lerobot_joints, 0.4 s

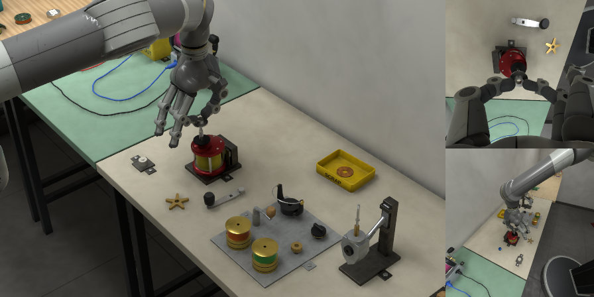R joints 55 70 62 88 135 -76 64, 645 -177 163, -1 0 -100, -94 34 1, 12, tips 0 -20 158, 30 95 176, 0 15 160, -30 94 176. Torso joints 897. Camera -539 -1030 1159, 67 45 -60, 53 -85 -4
{"j1.pos": 55.1, "j2.pos": 69.9, "j3.pos": 61.5, "j4.pos": 88.5, "j5.pos": 135.0, "j6.pos": -75.9, "j7.pos": 64.0, "grip.pos": 8, "thumb_x.pos": 0.0, "thumb_y.pos": -20.3, "thumb_z.pos": 157.7, "index_x.pos": 30.3, "index_y.pos": 95.1, "index_z.pos": 176.3, "middle_x.pos": 0.0, "middle_y.pos": 15.2, "middle_z.pos": 160.1, "ring_x.pos": -30.3, "ring_y.pos": 94.4, "ring_z.pos": 175.9, "t1.pos": 897.4}

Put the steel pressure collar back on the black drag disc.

{"j1.pos": 54.9, "j2.pos": 70.0, "j3.pos": 61.3, "j4.pos": 88.3, "j5.pos": 134.4, "j6.pos": -75.4, "j7.pos": 64.0, "grip.pos": 0, "thumb_x.pos": 0.0, "thumb_y.pos": -13.1, "thumb_z.pos": 154.0, "index_x.pos": 30.3, "index_y.pos": 94.7, "index_z.pos": 176.5, "middle_x.pos": 0.0, "middle_y.pos": 3.2, "middle_z.pos": 153.9, "ring_x.pos": -30.3, "ring_y.pos": 94.9, "ring_z.pos": 175.8, "t1.pos": 897.4}
